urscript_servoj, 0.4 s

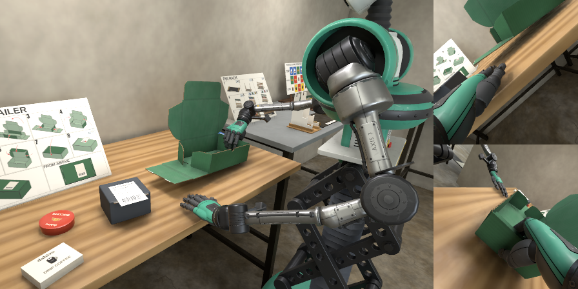R joints 42 28 -47 60 -77 73 85, 486 -102 821, -1 30 -95, -14 94 30, 3, tips 17 39 124, 22 58 126, 5 56 125, -13 53 121, -26 54 109. L joints -38 18 16 104 91 -30 -79, 310 313 739, 35 -14 -93, -87 31 -38, 30, tips 55 -104 74, 27 -144 97, 4 -153 102, -17 -145 97, -40 -123 85. Torso joints 332. Base. Camera -142 920 1308, 54 -76 -36, -80 -60 6
servoj([0.7360, 0.4921, -0.8210, 1.0415, -1.3454, 1.2780, 1.4830]) # right
rq_move(248) # right
set_thumb([0.017, 0.039, 0.124]) # right
set_index([0.022, 0.058, 0.126]) # right
set_middle([0.005, 0.056, 0.125]) # right
set_ring([-0.013, 0.053, 0.121]) # right
set_little([-0.026, 0.054, 0.109]) # right
servoj([-0.6545, 0.3118, 0.2749, 1.8109, 1.5900, -0.5187, -1.3746]) # left
rq_move(176) # left
set_thumb([0.055, -0.104, 0.074]) # left
set_index([0.027, -0.144, 0.097]) # left
set_middle([0.004, -0.153, 0.102]) # left
set_ring([-0.017, -0.145, 0.097]) # left
set_little([-0.040, -0.123, 0.085]) # left
set_torso([0.332])
set_base([0.000, 0.000, 0.0000])

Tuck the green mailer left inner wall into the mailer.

servoj([0.7726, 0.4591, -0.8377, 0.9720, -1.3428, 1.3379, 1.4264]) # right
rq_move(255) # right
set_thumb([0.015, 0.076, 0.103]) # right
set_index([0.019, 0.032, 0.112]) # right
set_middle([0.005, 0.047, 0.121]) # right
set_ring([-0.011, 0.046, 0.117]) # right
set_little([-0.025, 0.052, 0.109]) # right
servoj([-0.5112, 0.3644, 0.1962, 1.7470, 1.4528, -0.4869, -1.2056]) # left
set_index([0.027, -0.143, 0.097]) # left
set_middle([0.004, -0.153, 0.101]) # left
set_base([0.000, 0.000, 0.0002])
